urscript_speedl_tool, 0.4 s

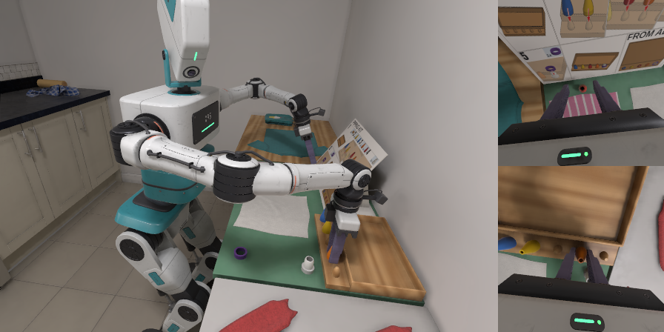R 266 541 543, 0 100 0, -13 0 -99, 28. L 309 470 1047, 38 93 -4, -13 0 -99, 60. Base. Camera 577, 2 45 89, 100 -5 0

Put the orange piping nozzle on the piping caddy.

speedl(in_tool([0.000, 0.000, 0.000, 0.00, 0.00, 0.00]), a=5) # right
rq_move(171) # right
speedl(in_tool([0.000, 0.000, 0.000, 0.00, 0.00, 0.00]), a=5) # left
rq_move(135) # left
set_base([0.000, 0.000, 0.000])
